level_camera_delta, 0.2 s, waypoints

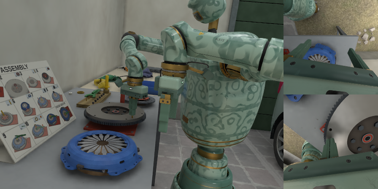R -14 296 921, 0 100 0, -82 0 57, 0. L 89 197 571, 0 100 0, -32 0 -95, 110. Base. Camera 386, 2 23 97, 100 -9 0

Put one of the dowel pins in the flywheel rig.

R493492509499500500505 L500500500500499500500 B499500500
